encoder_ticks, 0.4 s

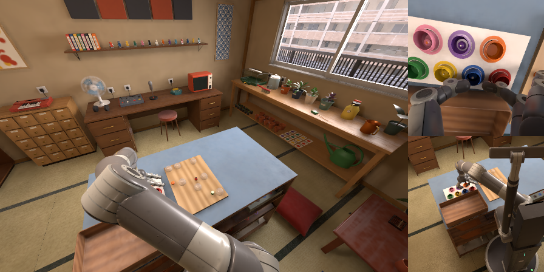R joints -60 54 -37 83 19 64 69, 577 368 80, 0 -1 -100, 28 -96 1, 23, tips 0 -24 157, 30 124 158, 0 22 160, -30 122 159. Torso joints 790. Base. Camera 24 135 853, 77 -20 -61, -25 -97 0
1369,2666,1622,2996,2263,2781,2832,23,0,-24,157,30,124,158,0,22,160,-30,122,159,790,0,0,2048

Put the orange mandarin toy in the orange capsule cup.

1449,2632,1629,3064,2261,2733,2666,22,0,-24,158,30,124,157,0,22,160,-30,125,156,792,0,0,2048
